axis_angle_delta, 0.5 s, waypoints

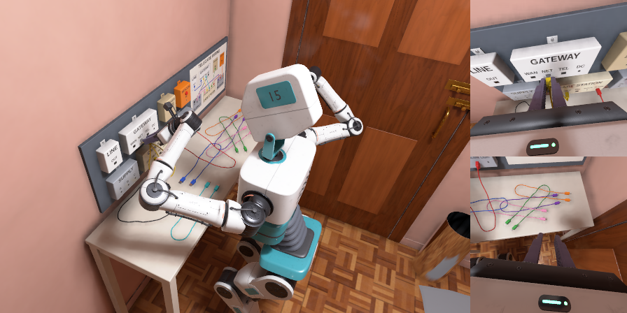R 202 -530 230, 48 -13 -87, -26 -97 0, 31. L 568 75 281, 79 2 -62, 2 -100 0, 14. Base. Camera -147 877 1117, 29 -70 -66, -90 -43 6

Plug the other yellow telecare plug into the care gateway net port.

right position: 0.0 0.0 0.0
left position: 0.5 0.2 0.4; rotation: -0.11 -0.96 0.26 0.8; gripper: 0.0
base: 0.0 0.0 0.0
